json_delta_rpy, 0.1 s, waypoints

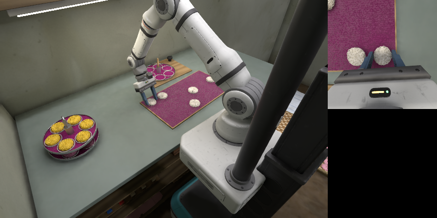R 506 101 828, -42 -4 -91, -12 99 0, 53. Base. Camera -183 499 1469, 61 -42 -67, -60 -80 -4

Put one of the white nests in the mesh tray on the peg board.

{"arm": {"position": {"x": 0.2, "y": 0.0, "z": 6.7}, "rotation": {"roll": 0.2, "pitch": -0.4, "yaw": -0.7}, "grip": 0.46}, "base": {"forward": -0.3, "left": 0.0, "turn_left": 0.0}}
